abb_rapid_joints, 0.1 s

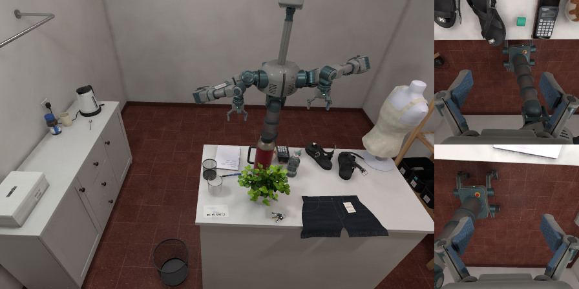R joints 45 71 -23 139 -84 115 -120, 301 -323 1138, 4 -1 -100, 1 -100 1, 96. L joints 133 32 -108 98 -54 92 -126, 430 123 1304, 0 0 -100, -11 -99 0, 96. Torso joints 461. Base. Camera 1708 -516 2128, -76 4 -65, 4 100 2
T_ROB_R: MoveAbsJ [44.6,70.9,-23.2,138.9,-84.4,114.6,-120.3], vmax, fine, tool0;
T_ROB_R: g_MoveTo 96.0;
T_ROB_L: MoveAbsJ [133.5,32.2,-107.8,98.0,-54.0,92.2,-125.7], vmax, fine, tool0;
T_ROB_L: g_MoveTo 96.0;
Set_torso [461.0];
Set_base [0.0,0.0,0.0];

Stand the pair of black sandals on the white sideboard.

T_ROB_R: MoveAbsJ [59.6,61.2,-39.6,138.4,-84.8,115.9,-110.4], vmax, fine, tool0;
T_ROB_L: MoveAbsJ [131.9,35.6,-109.3,99.5,-56.7,91.4,-129.4], vmax, fine, tool0;
